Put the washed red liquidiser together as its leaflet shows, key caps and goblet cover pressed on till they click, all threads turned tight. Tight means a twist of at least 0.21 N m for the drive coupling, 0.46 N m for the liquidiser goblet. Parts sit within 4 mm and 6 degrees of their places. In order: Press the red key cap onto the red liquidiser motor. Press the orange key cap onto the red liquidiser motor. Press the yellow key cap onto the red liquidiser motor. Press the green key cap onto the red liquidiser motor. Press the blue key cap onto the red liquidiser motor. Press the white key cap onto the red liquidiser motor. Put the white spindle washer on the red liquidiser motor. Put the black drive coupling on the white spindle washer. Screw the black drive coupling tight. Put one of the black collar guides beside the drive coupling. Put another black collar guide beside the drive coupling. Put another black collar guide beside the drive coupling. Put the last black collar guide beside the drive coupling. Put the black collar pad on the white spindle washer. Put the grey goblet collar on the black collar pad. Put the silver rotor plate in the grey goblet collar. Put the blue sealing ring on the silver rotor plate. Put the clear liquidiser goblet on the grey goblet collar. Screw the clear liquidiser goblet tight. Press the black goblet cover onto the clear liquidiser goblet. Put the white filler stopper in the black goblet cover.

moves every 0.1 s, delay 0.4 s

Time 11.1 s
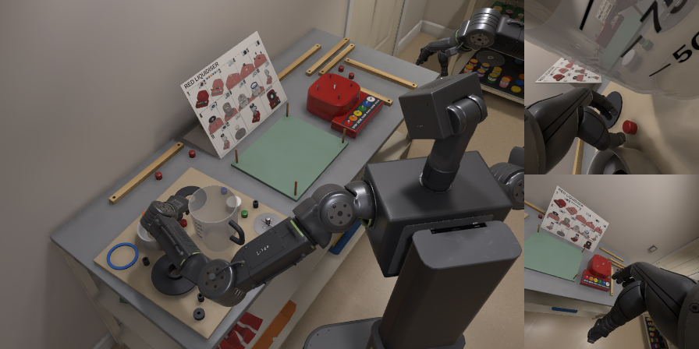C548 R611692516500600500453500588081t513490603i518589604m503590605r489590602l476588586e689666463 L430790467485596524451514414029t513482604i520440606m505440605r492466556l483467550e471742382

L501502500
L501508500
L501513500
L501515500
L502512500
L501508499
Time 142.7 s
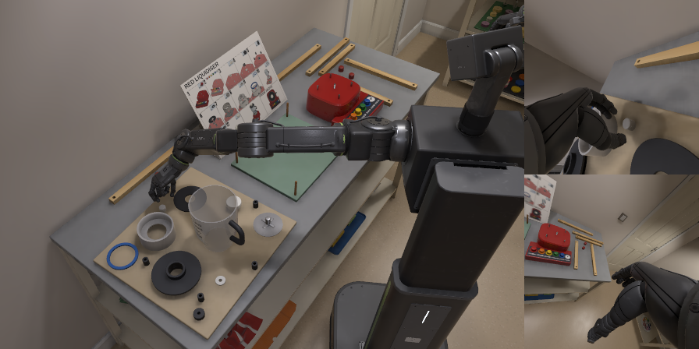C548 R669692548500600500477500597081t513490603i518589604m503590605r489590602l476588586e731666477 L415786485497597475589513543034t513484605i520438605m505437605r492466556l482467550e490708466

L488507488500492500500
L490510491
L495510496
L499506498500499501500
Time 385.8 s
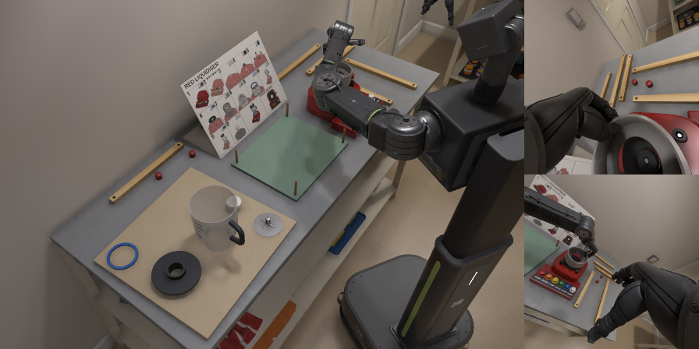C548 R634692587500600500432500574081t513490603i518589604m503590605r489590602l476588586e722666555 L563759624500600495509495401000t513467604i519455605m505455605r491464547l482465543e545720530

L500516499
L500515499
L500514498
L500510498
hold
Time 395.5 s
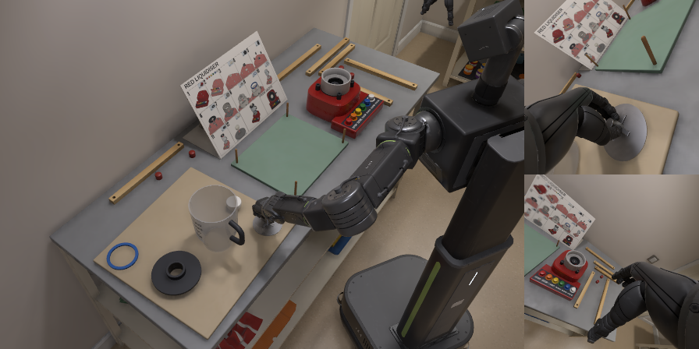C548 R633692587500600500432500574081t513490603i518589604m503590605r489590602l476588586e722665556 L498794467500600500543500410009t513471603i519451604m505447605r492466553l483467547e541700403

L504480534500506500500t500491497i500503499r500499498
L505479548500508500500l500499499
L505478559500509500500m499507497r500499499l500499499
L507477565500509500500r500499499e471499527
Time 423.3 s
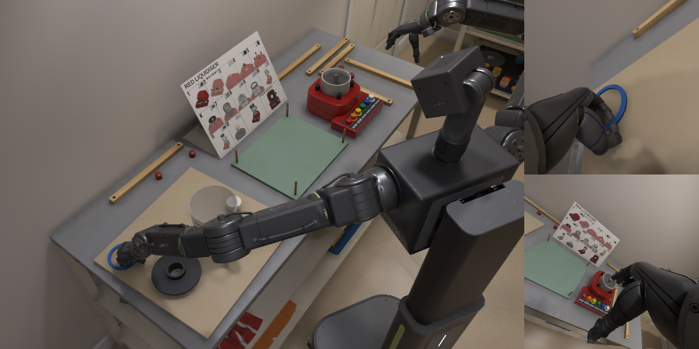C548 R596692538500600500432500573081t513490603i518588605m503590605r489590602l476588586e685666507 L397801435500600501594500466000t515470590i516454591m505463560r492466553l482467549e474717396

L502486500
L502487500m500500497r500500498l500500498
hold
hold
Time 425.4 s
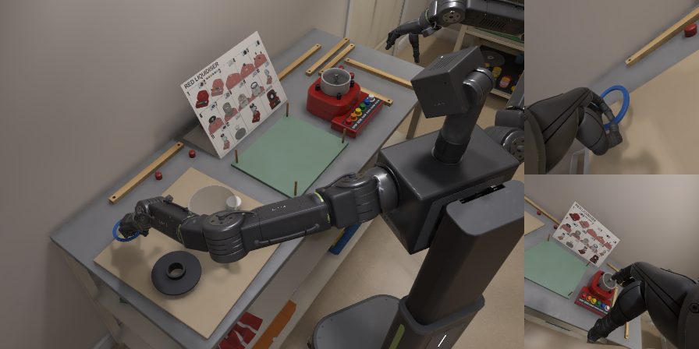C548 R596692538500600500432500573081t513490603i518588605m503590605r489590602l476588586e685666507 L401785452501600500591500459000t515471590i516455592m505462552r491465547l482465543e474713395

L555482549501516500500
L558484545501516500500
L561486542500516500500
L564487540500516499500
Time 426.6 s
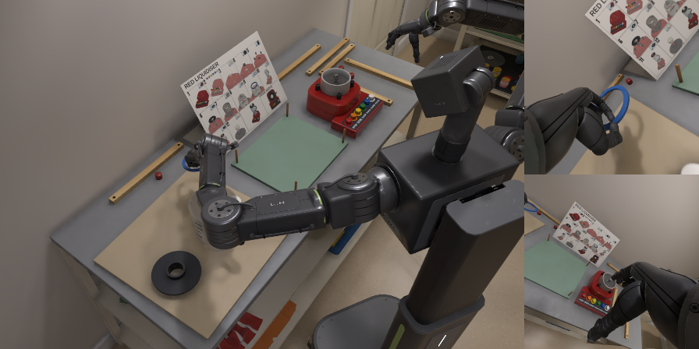C548 R596692538500600500432500573081t513490603i518588605m503590605r489590602l476588586e685666507 L449768499500600500561500421000t515471590i516455592m505462552r491465547l482465543e472714405

L522498509
L511499504
hold
hold
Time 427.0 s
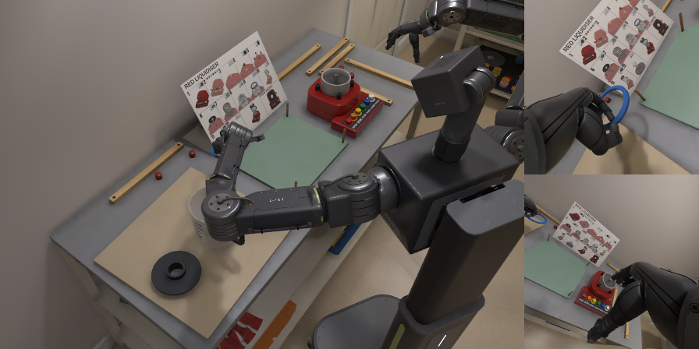C548 R596692539500600500432500573081t513490603i518588605m503590605r489590602l476588586e685666507 L469766508499600500547500412000t515471590i516455592m505462552r491465547l482465543e472716412

L501499499
hold
B502497500
B506489500
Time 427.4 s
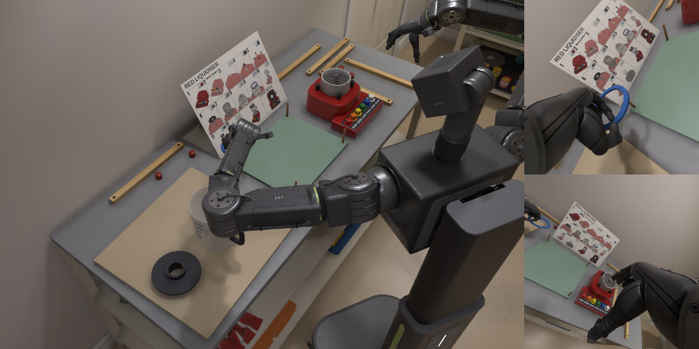C548 R596692538500600500432500573081t513490603i518588605m503590605r489590602l476588586e685666507 L475766511500600500543500409000t515471590i516455592m505462552r491465547l482465543e472717415

B513478500
B519467501
B525457501
B530449501
B533444501
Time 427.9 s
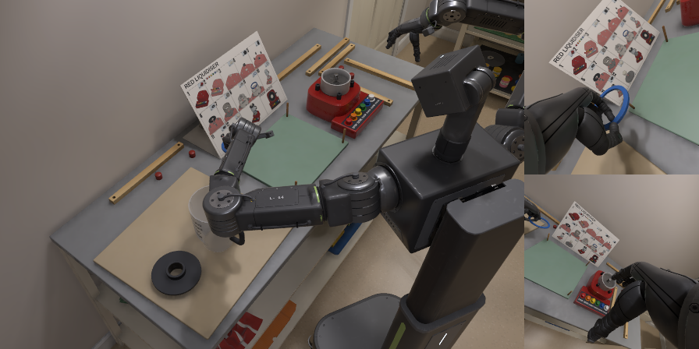C548 R597692540500600500432500573081t513490603i518588605m503590605r489590602l476588586e686666509 L476766512501600500543500409000t515471590i516455592m505462552r491465547l482465543e473717416

B534442501
B533443501
Lt500496499i501505496r500499500 B531446501
B527452501
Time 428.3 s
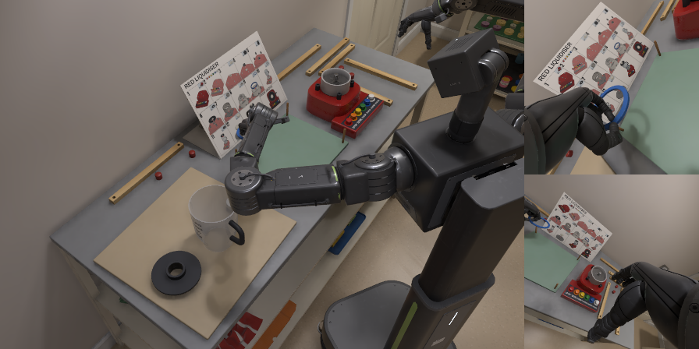C548 R612693561500600500432500573081t513490603i518588605m503590605r489590602l476588586e701666530 L491766533500600500543500410000t515471590i516455592m505462552r491465547l482465543e488717437

B523461501
B517471500
L498500496501500500500 B510482500
L497500496
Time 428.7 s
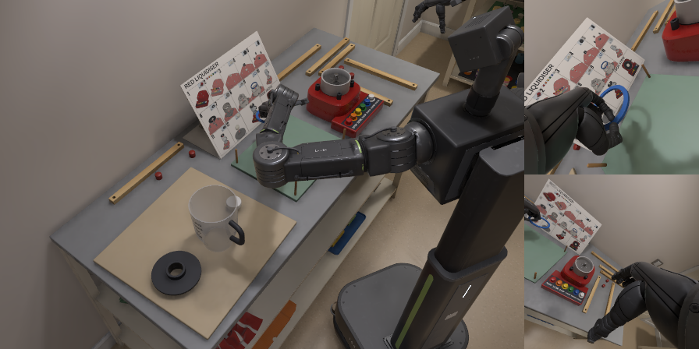C548 R628693581500600500432500573081t513490603i518588605m503590605r489590602l476588586e716666550 L507766553500600500543500410000t515471590i516455591m505462552r491464547l482465543e504717456

hold
hold
hold
hold
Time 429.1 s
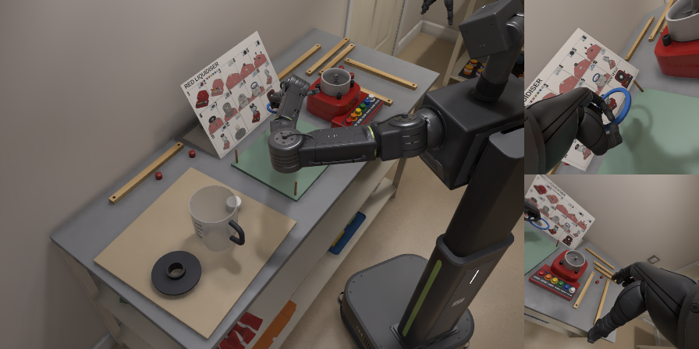C548 R634693589500600500432500573081t513490603i518588605m503590605r489590602l476588586e722666558 L513766560500600500543500410000t514471591i516455591m505462552r491464547l482465543e510717463

hold
L502499500
hold
Lt501494498i500504498
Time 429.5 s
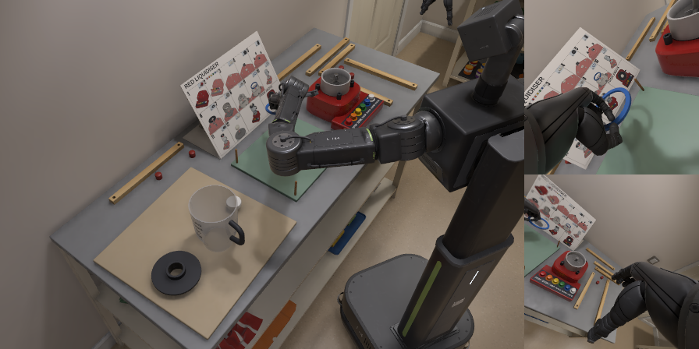C548 R633692587500600500432500573081t513490603i518588605m503590605r489590602l476588586e722666557 L512766559500600500543500410000t514471591i516455591m505462552r491464547l482465543e510717463

hold
hold
hold
hold
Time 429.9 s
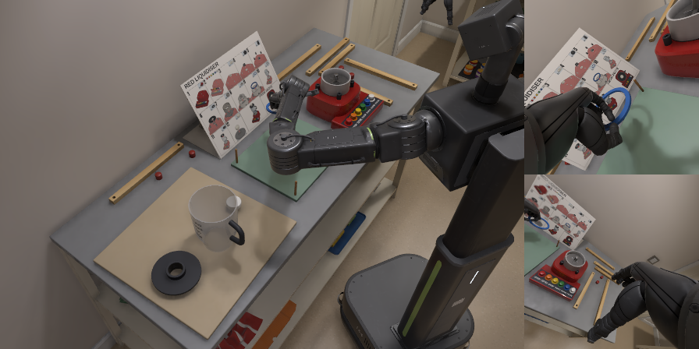C548 R633692588500600500432500573081t513490603i518588605m503590605r489590602l476588586e722666557 L512766559500600500543500410000t514471591i516455591m505462552r491464547l482465543e510717463

L504495502500501500500
L509492506500503500500
L521488517499507500500
L532487527498511499500
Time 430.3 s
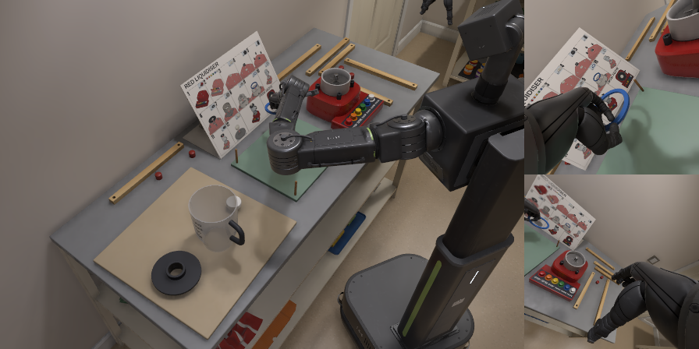C548 R633692588500600500432500573081t513490603i518588605m503590605r489590602l476588586e722666557 L512766560500600500543500410000t515471591i516455591m505462552r491464547l482465543e510717463

L544484537498514499500
L550483543498516499500
L555482546498516500500
L557482546498516500500e514500560
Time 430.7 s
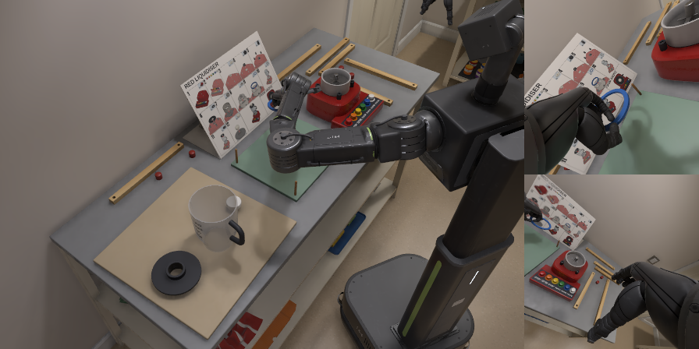C548 R633692588500600500432500573081t513490603i518588605m503590605r489590602l476588586e722666557 L517763564500600499538499407000t515471591i516455591m505462552r491464547l482465543e510718468

L559484546498517500500
L559488545498517500500
L559493544497517500500
L558497543498516500500
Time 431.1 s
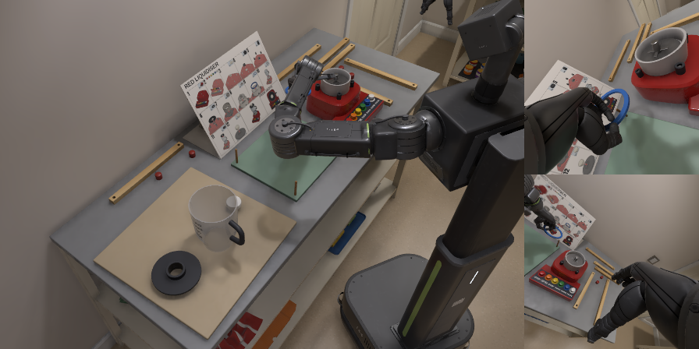C548 R633692588500600500432500573081t513490603i518588605m503590605r489590602l476588586e722666557 L531758576501600497523497403000t515471591i516455591m505462552r491464547l482465543e511720480

L551501537498514500500
L541504529499511500500
L527508518500507500500
L514511509
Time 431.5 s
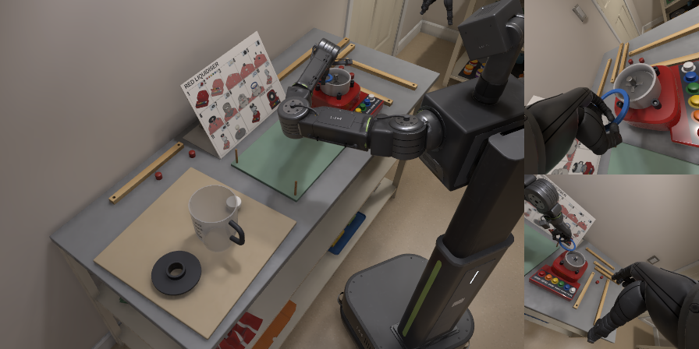C548 R633692588500600500432500573081t513490603i518588605m503590605r489590602l476588586e722666557 L552755592500600493502493400000t515471591i516455591m505462552r491464547l482465543e521720504

L505510502
hold
hold
Lt501494496i501504498
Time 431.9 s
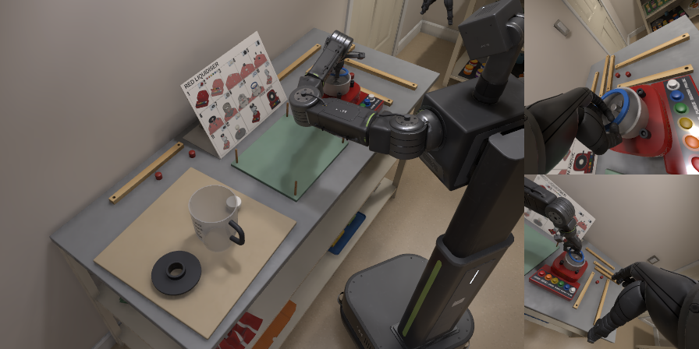C548 R633693588500600500432500573081t513490603i518588605m503590605r489590602l476588586e722666557 L563757600499600491492491401000t515471591i516455591m505462552r491464547l482465543e527721514

hold
hold
hold
hold
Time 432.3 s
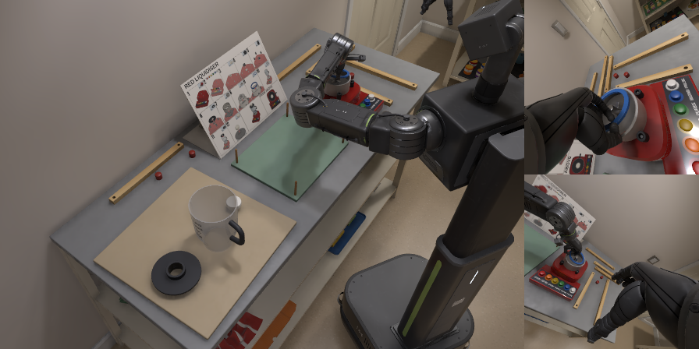C548 R633692588500600500432500573081t513490603i518588605m503590605r489590602l476588586e722666557 L563759600499600492492492401000t515471591i516455591m505462552r491464547l482465543e528722514

L499500498
hold
hold
L500499498
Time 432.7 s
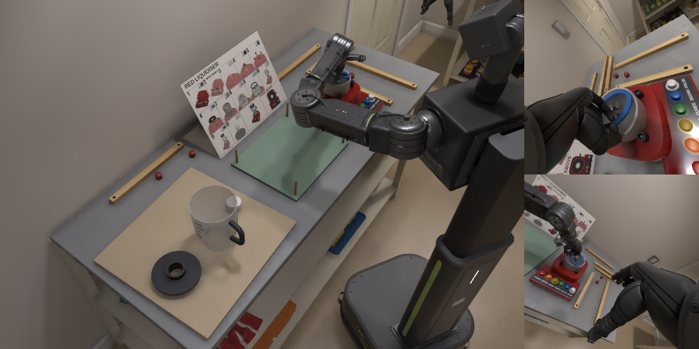C548 R633692588500600500432500573081t513490603i518588605m503590605r489590602l476588586e722666557 L563759600499600492492492401000t515470590i516454592m505462552r491464547l482465543e528722514

hold
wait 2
L498503500
L496506502t501496498
L496510502e502501503
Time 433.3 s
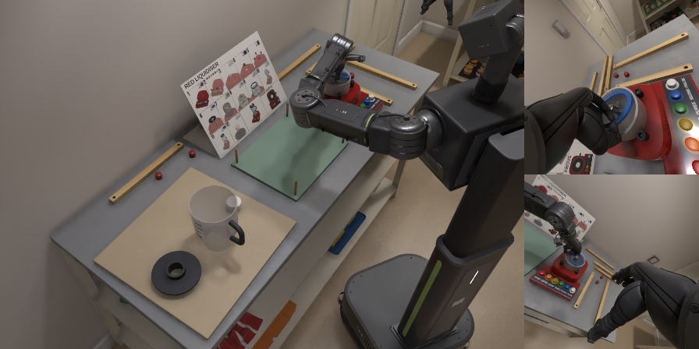C548 R633692588500600500432500573081t513490603i518588605m503590605r489590602l476588586e722666557 L563759600499600492492492401000t515470590i516454592m505462552r491464547l482465543e527722513

L498512501
L499513499500500500500
L500512499
L500509498
hold
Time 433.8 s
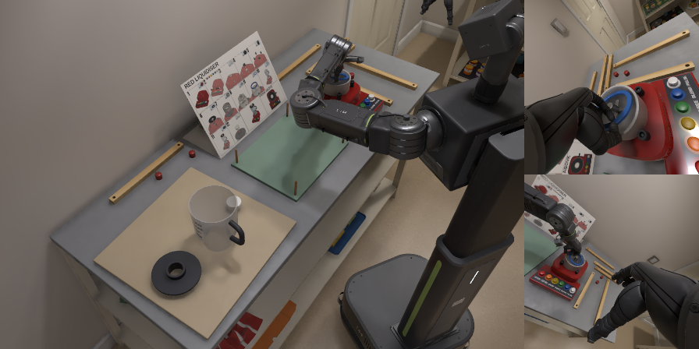C548 R633692588500600500432500573081t513490603i518588605m503590605r489590602l476588586e722666557 L562761601499600492492492401000t515470590i516454592m505462552r491464547l482465543e528722514

hold
hold
hold
Lt500498499i500503498
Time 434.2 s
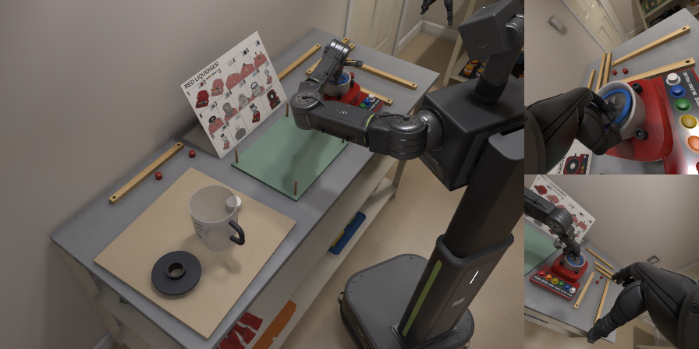C548 R633692588500600500432500573081t513490603i518588605m503590605r489590602l476588586e722666557 L562765601499600492492491401000t515470590i516454592m505462552r491464547l482465543e528724513

Lt500501500i500501500
Li500499500
Lt500502500i500498500
Lt500504500i499493500m500501502r500500501l500500501
Lt500502500m500501505
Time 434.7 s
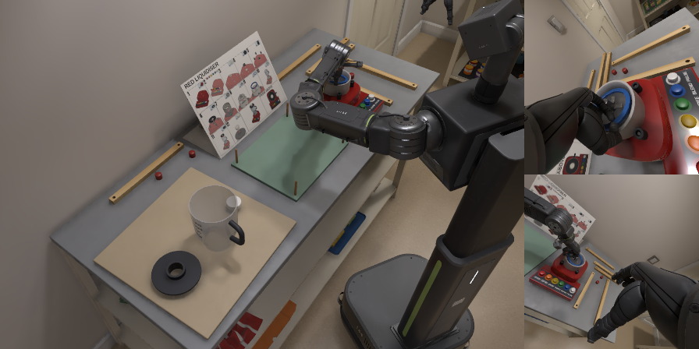C548 R633692588500600500432500573081t513490603i518588605m503590605r489590602l476588586e722666557 L562765601499600492492492401000t515470590i516454592m505462552r491464547l482465543e528724513

Lr500502505l500502504
Lm500500505r500501504l500501503
L500499499m500500504
L500498498r500500502l501500501
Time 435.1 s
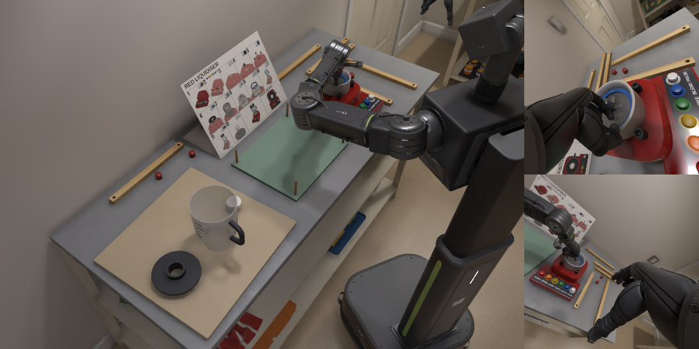C548 R633692588500600500432500573081t513490603i518588605m503590605r489590602l476588586e722666557 L562765601499600492492492401005t515474590i515449592m505463554r491464548l481465544e528724513

Ll501500501
L500498497r500500502
Lm500500501l500500501
Lm500500502r500500502l500500501
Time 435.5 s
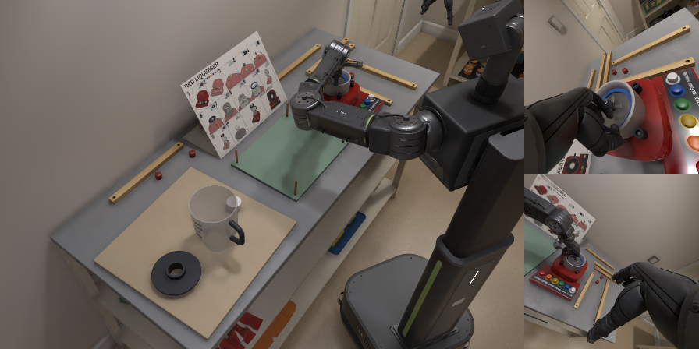C548 R633692588500600500432500573081t513490603i518588605m503590605r489590602l476588586e722666557 L562765601499600492492492401005t515473590i515448592m506464560r491466552l481466547e528724513

L500495498l500500501
L500488498l500500501
L500479499
L501472499l500500501
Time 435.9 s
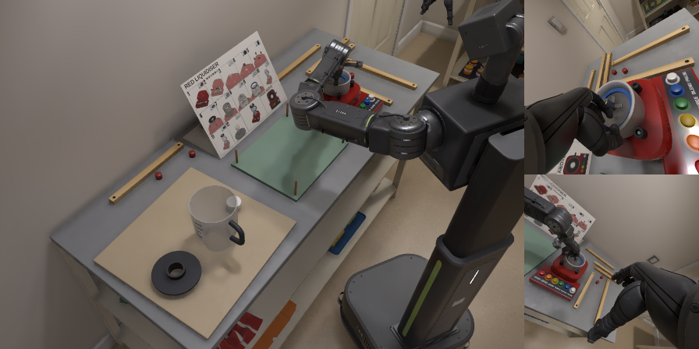C548 R633692588500600500432500573081t513490603i518588605m503590605r489590602l476588586e722666557 L562765600499600492492492401005t515473590i515448592m506464561r491466554l482466548e527724513

L501470499
L501472499e499484502
L500480498e499485502
L500488498l501501500
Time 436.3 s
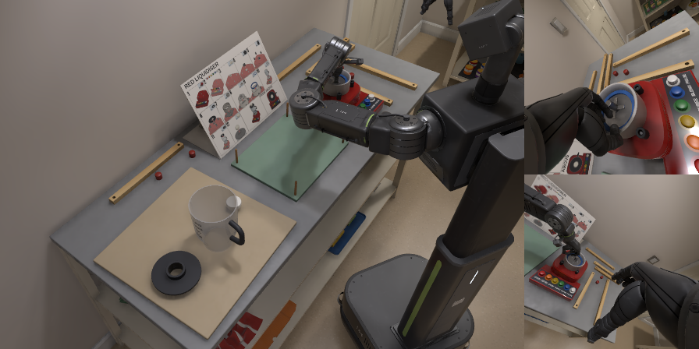C548 R633692588500600500432500573081t513490603i518588605m503590605r489590602l476588586e722666557 L562761600499600492492492401005t515473590i515447592m506464562r491466555l482467549e527722513

hold
hold
hold
hold
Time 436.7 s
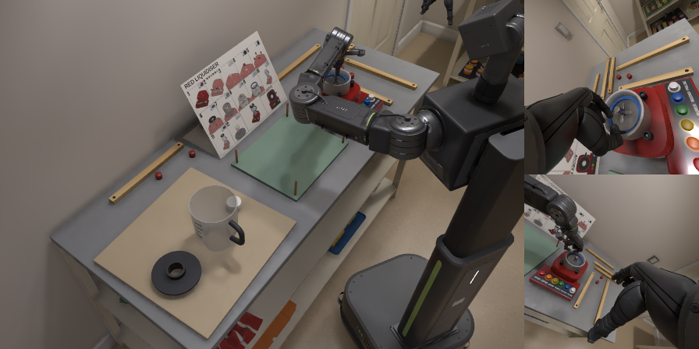C548 R633692588500600500432500573081t513490603i518588605m503590605r489590602l476588586e722666557 L562753600499600492492492401005t515473590i515447592m506464562r491466555l482467550e527717514

Lt500501501i500499502m500500501
Lt500506507i499492509m499500508r500500503l500500501
Lt499519514i500478513m498489528r499499522l501503510
Lt500530513i501469510m498465540r497478543l499492532
Lt499528506i504474503m499453533r496450542l495466540
Lt498518499i503488499m500461514r499450524l491447526
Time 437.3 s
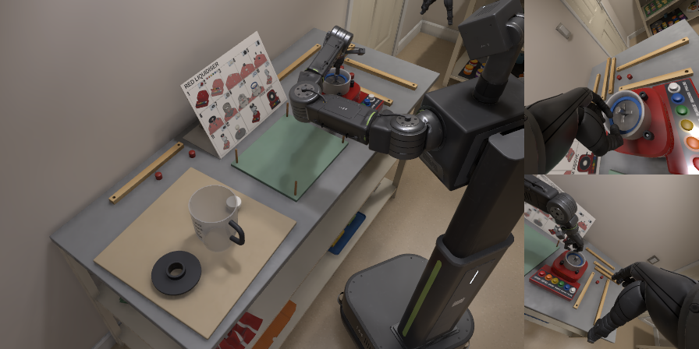C548 R633692588500600500432500573081t513490603i518588605m503590605r489590602l476588586e722666557 L562752600499600492492492401006t515474591i515447593m505464563r491466555l482467550e527717514

Lt498509498i502495499m500476502r500469505l495455506
Lr501486498
Lr500492499l501490495
Lm500498500
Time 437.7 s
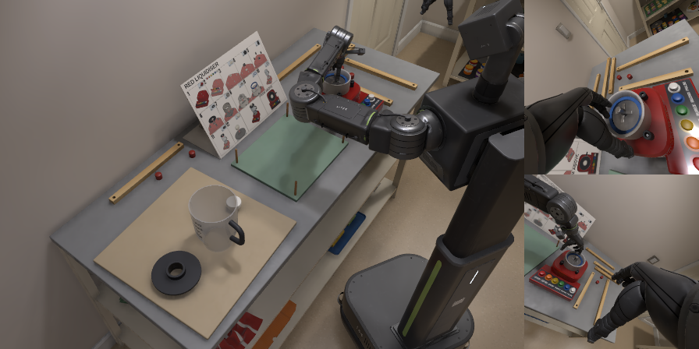C548 R633692588500600500432500573081t513490603i518588605m503590605r489590602l476588586e722666557 L562752600499600492492492401071t514504605i516414605m503427605r488435603l480450589e527717514

hold
L499498497t500495502i500506501m500506500r500507500l500507503
L496495494500498500500t500489501i500511501m500512500r500512500l500510505
L489493485501495500500t500489501i500510500m500512500r500511500l500510504e489492487
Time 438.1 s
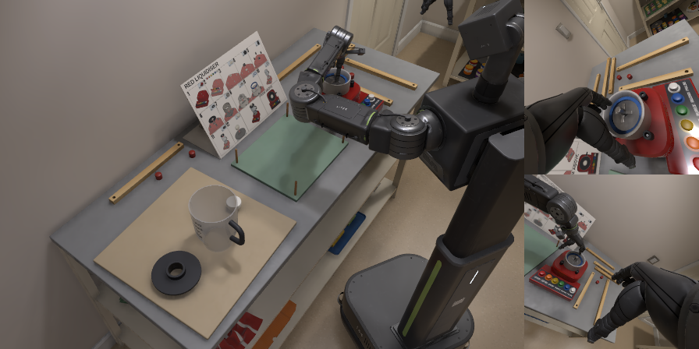C548 R633692588500600500432500573081t513490603i518588605m503590605r489590602l476588586e722666557 L562752600499600492492492401080t512510603i517412605m503411605r489410602l477414587e527717514

L479493473502490500500t500490500i500506499m500512500r500511500l500510502e480487474
L470494460504485500500i500507499m500512500r500512500l500511501
L462493450504482500500t500495499i500510500m500512500r500512500l500512500
L458494444504480500500t500491500i500511500m500512500r500512500l500504500
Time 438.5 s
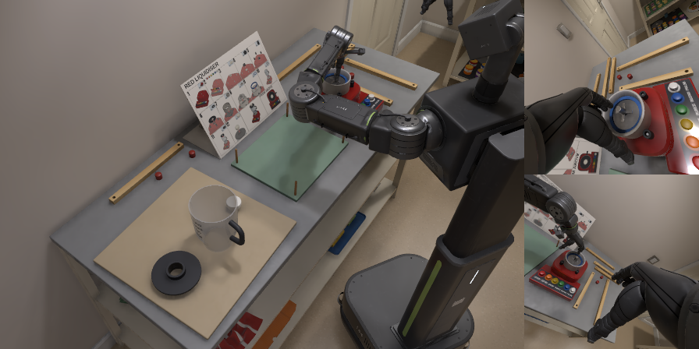C548 R633693588500600500432500573081t513490603i518588605m503590605r489590602l476588586e722666557 L561751599499600492494492401067t512502605i517423606m503421605r489420602l477423591e525716512

L456494442504479500500t500489500i500511500m500505500r500505500l500504500
L456495441504478501500t500490500i500505500m500505500r500505500
L456495441504478501500t500498500m500501500
L456495441504478502500t500497499i500504499m500504499
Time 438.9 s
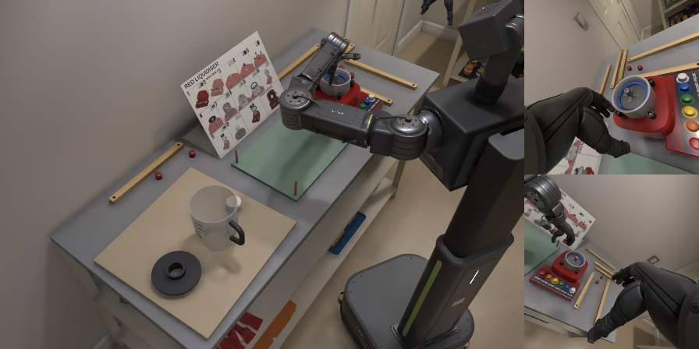C548 R633692588500600500432500573081t513490603i518588605m503590605r489590602l476588586e722666557 L552749588500600496509496400050t512495605i517432606m503434606r489433602l477436592e518713502

L456495441504478502500t500498500i500502500m500501500
L456495440504479502500
L456496440504479502500t501494500i500503500m500501500
L457496440503479503500t500499500i501500500m500501500
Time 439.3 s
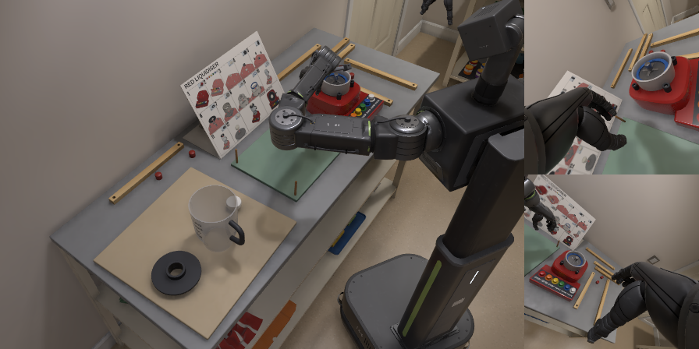C548 R633692588500600500432500573081t513490603i518588605m503590605r489590602l476588586e722666557 L535748567500600502535502406033t512486605i517439605m503440605r489439602l477438592e510713477

L458497440503478503500t500498500i500499500m500500499
L459497439503478503500i500498500m500499500
L461497438503478503500
L462497437503478504500
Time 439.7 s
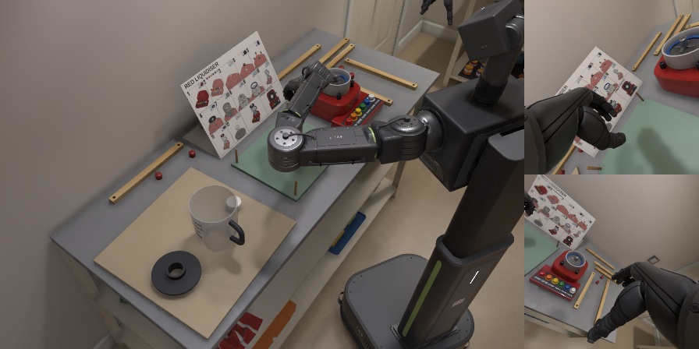C548 R633692588500600500432500573081t513490603i518588605m503590605r489590602l476588586e722666557 L521747549496600507556508417026t513481605i517443605m503441605r489440602l477438592e510710455

L464497437502478504500
L466498436502478504500e530488448
L467498436502478504500
L469498435502478505500
